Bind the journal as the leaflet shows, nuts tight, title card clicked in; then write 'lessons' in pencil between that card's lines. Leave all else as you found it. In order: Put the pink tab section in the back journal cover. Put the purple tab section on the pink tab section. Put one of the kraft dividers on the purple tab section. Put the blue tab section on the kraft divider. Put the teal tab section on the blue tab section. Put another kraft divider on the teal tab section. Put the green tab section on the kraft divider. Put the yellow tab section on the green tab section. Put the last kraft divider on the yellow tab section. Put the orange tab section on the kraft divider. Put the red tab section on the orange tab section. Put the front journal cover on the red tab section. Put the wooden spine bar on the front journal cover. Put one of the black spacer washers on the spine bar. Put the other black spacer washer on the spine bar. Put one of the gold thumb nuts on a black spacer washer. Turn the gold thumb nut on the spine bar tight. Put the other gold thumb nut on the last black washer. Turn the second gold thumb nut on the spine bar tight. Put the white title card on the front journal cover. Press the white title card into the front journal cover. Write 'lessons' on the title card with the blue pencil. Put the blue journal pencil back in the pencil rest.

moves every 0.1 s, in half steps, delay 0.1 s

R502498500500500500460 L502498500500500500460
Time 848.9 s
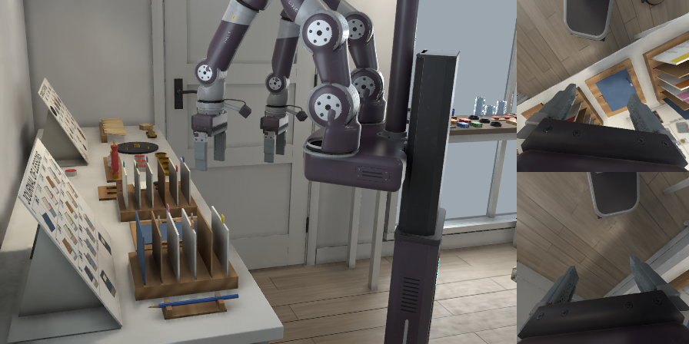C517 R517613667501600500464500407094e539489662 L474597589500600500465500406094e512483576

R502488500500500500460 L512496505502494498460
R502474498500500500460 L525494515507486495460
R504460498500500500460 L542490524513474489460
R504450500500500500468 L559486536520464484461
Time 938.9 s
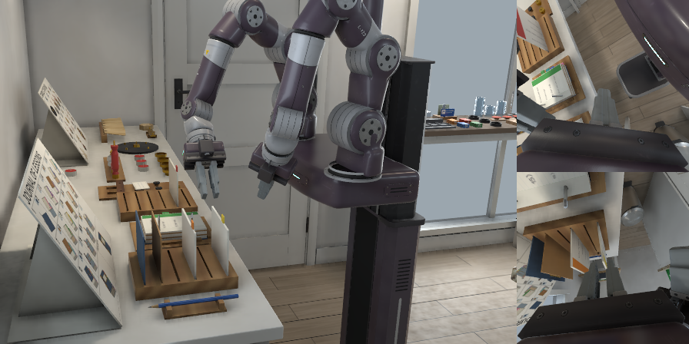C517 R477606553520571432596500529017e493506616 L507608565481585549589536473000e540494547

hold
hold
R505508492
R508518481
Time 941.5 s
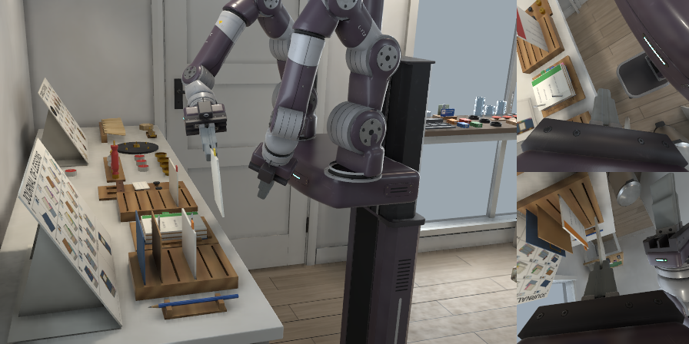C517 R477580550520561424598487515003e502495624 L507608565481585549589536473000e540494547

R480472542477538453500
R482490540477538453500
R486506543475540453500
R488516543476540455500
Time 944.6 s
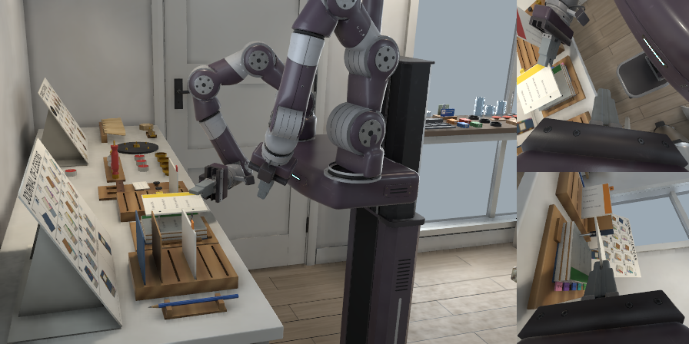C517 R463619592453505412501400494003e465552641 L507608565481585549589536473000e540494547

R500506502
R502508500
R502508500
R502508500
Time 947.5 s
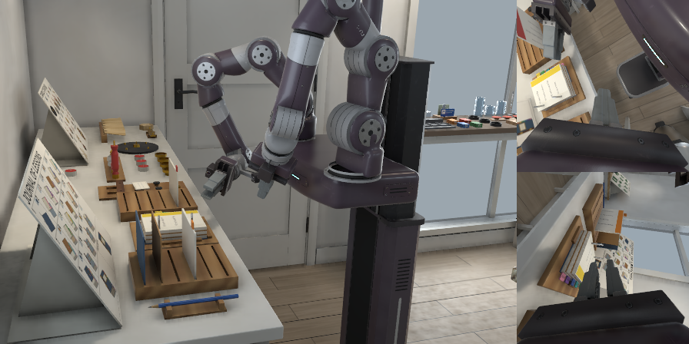C517 R472617594469517406527407475017e468544651 L507608566481585549589536473000e540494547

R509438431520460544500
R495446433520460544500
R479454433520460544500
R467460432522458544500
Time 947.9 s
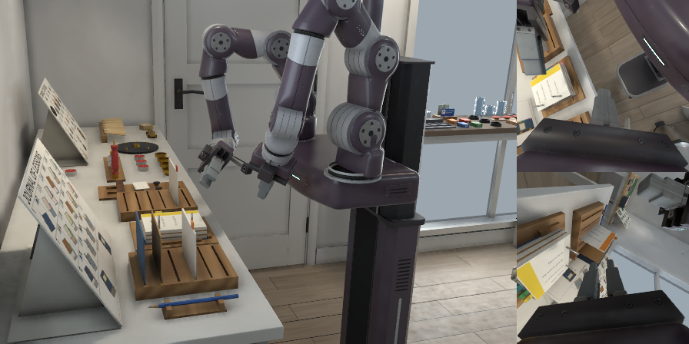C517 R472605579490525404561425474017e476523636 L507608565481585549589536473000e540494547

R459466431522458544500
R453472433520460542500
R450480437520460542500
R448488436522458544500
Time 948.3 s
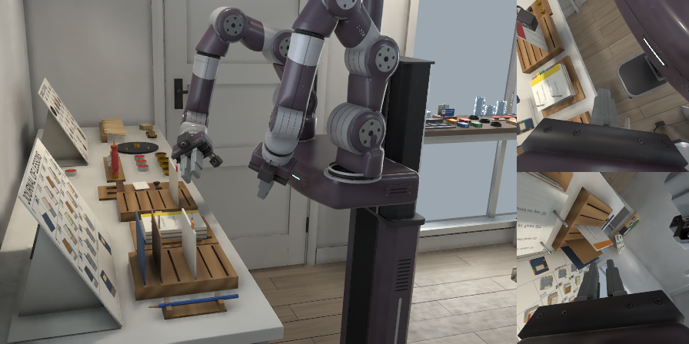C517 R462599565509540409587452487017e482512629 L507608565481585549589536473000e540494547

R448500438522460542500
R450512441522462542500
R453524445520462542500
R457532449518464538500
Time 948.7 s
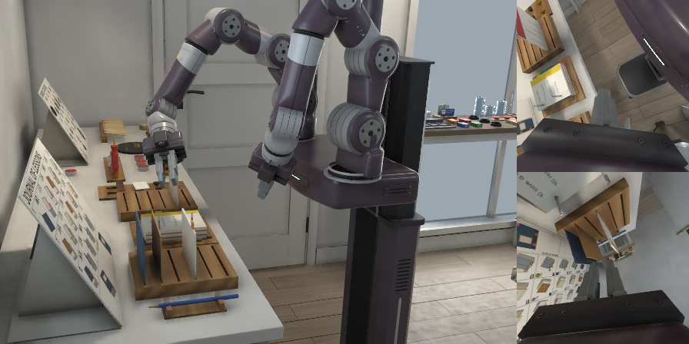C517 R451600552520558421598481511017e480513620 L507608565481585549589536473000e540494547

R466532458515472532500
R475524471511480525500
R488512485
R498502496502498504500
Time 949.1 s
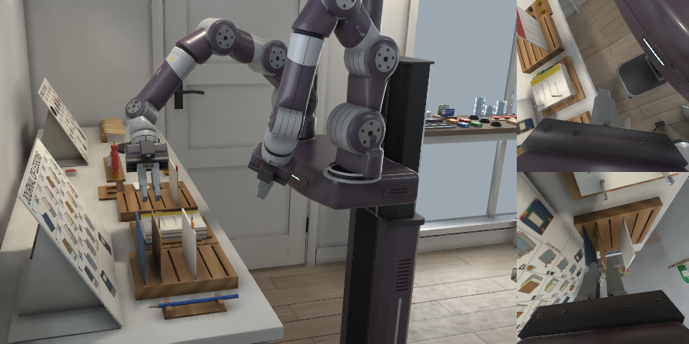C517 R444606544521571432596499529017e476519612 L507608565481585549589536473000e540494547

hold
hold
hold
hold
R505508492
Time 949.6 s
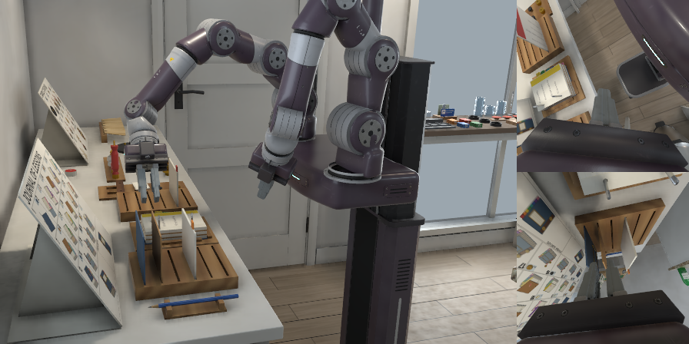C517 R444606544521571432596500529017e476520612 L507608565481585549589536473000e540494547

R508520481
R509528473
R511528471
R511528473
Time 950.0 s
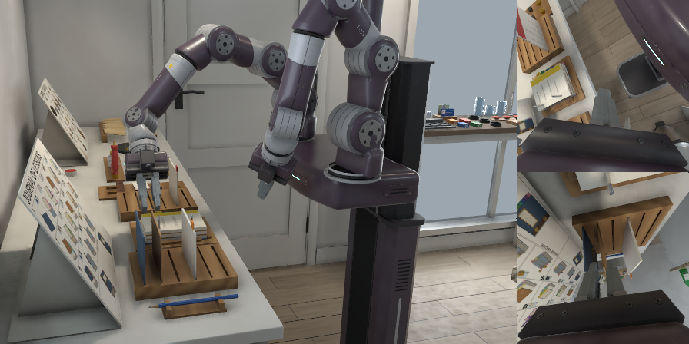C517 R445611539521571433596500529017e476523609 L507608565481585549589536473000e540494547

R510524477
R505512486
R502502498500500500483
hold
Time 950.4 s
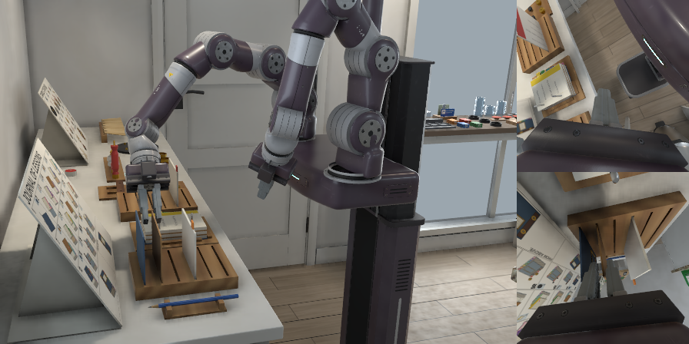C517 R446615535521571433596500529016e475527605 L507608565481585549589536473000e540494547

hold
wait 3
R502494502
R502476502
R502454502
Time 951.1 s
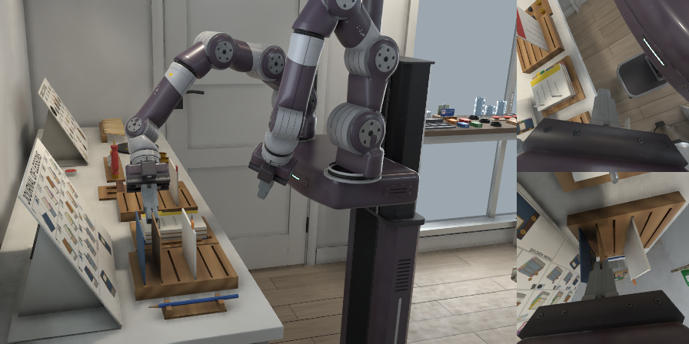C517 R446615535521571433596499529002e475527605 L507608565481585549589536473000e540494547

R502436502
R502424502
R501410506498502500500
R499396512496504496500
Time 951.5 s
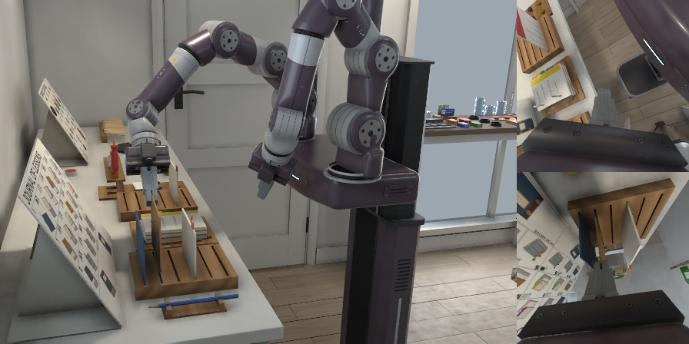C517 R446603535520571433596500529002e479519608 L507608565481585549589536473000e540494547

R489396531492514481500
R481404552483524468500
R477424566478532460500
R481446570477538453500
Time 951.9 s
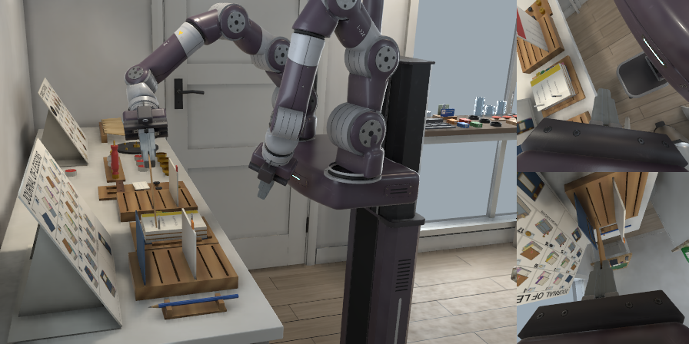C517 R444582541520564426598490519002e482509616 L507608565481585549589536473000e540494547

R493470566477538451500
R508490561477538453500
R520506556477538453500
R528518557475540453500
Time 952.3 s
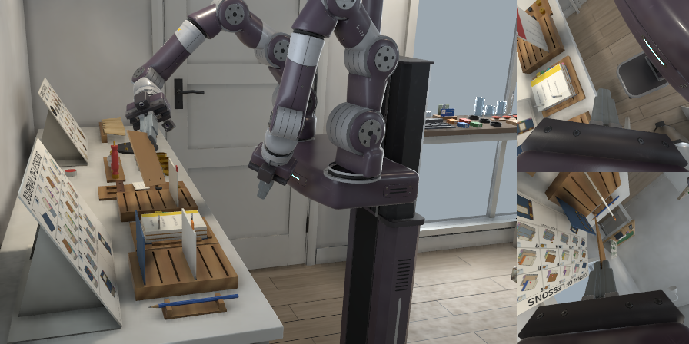C517 R443575555515543411591459496002e483505627 L507608565481585549589536473000e540494547

R534528556477538453500
R539534554477538453500
R545540553477538453500
R547544551476538455500
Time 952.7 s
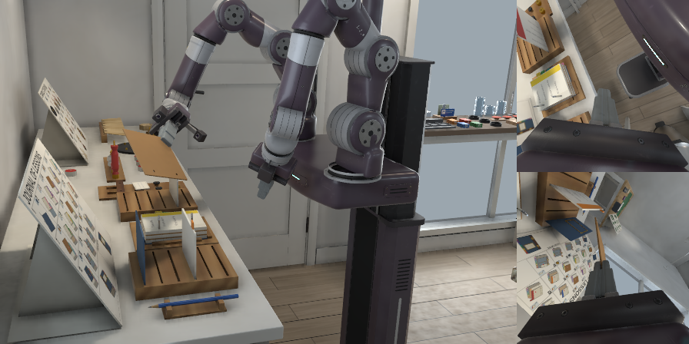C517 R450580567499523403569429482002e483506633 L507608565481585549589536473000e540494547

R547548551476538455500
R547554553477538453500
R545558553476536455500
R539560550478534460500
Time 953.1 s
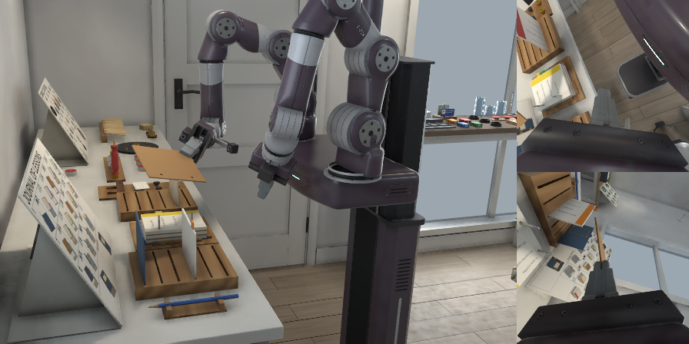C517 R460590578476510404535408482002e478516635 L507608565481585549589536473000e540494547

R528556543483528466500
R519552534487522474500
R509550525490516483500
R500550520493510487500
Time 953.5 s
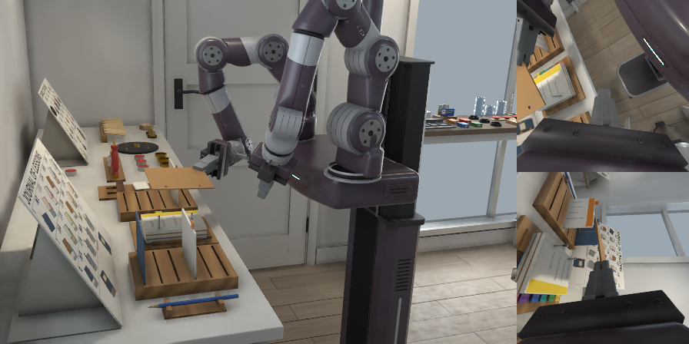C517 R466602587457505410508401491002e470534636 L507608565481585549589536473000e540494547

R490550517
R485548512500502498500e492542519 Le498500500
R483544510
R485540509
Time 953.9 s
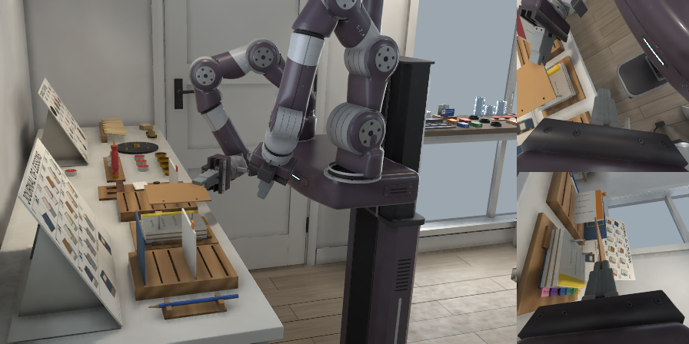C517 R464613591454504412502400494002e466547640 L507608565481585549589536473000e540494547

R491522505
R498506502
hold
hold
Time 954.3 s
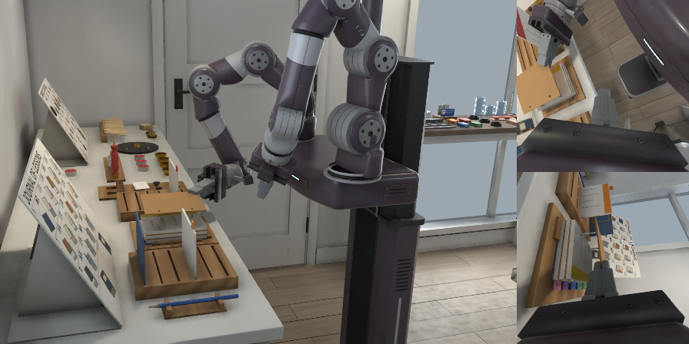C517 R462619592453505412502400493002e465552642 L507608565481585549589536473000e540494547

hold
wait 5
R502500500
R502502498498500498500
R502504498
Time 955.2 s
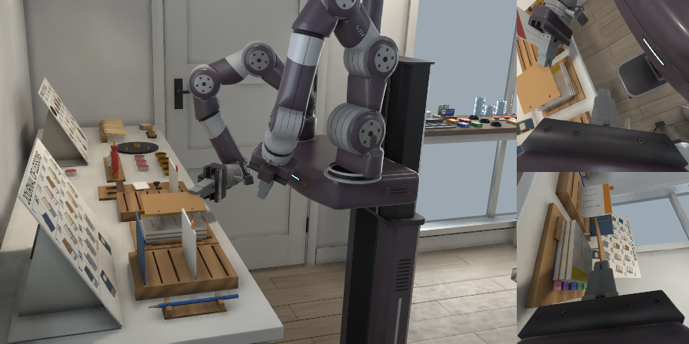C517 R462619592453505412502400493002e465552642 L507608565481585549589536473000e540494547

R502506498498500498500
R502508500
R502508500
R502508500
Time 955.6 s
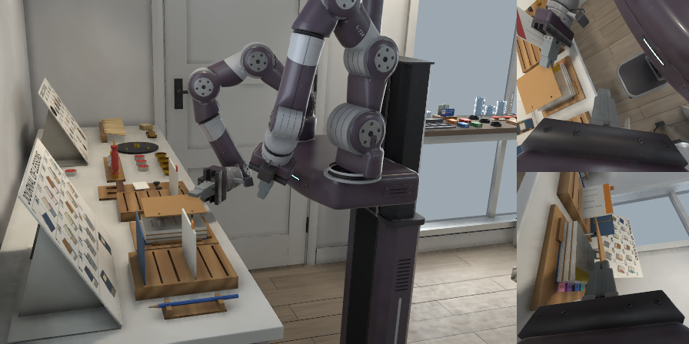C517 R462621591453505412500400495002e465554641 L507608565481585549589536473000e540494547

R502508500
R502508500
hold
hold
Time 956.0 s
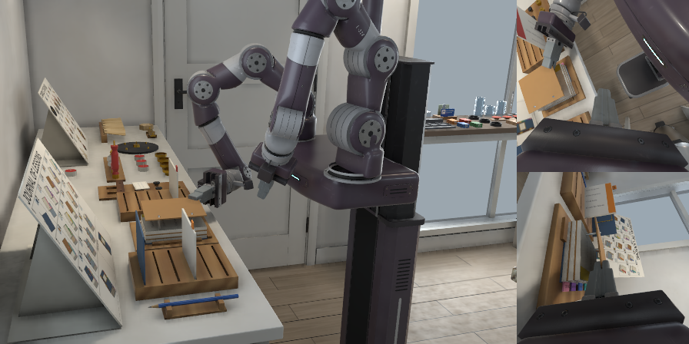C517 R462623591453505412501400495002e465556641 L507608565481585549589536473000e540494547

hold
R502506500504500502500
R502512500508500503500
R502510500512500503500
R502506500516500504500
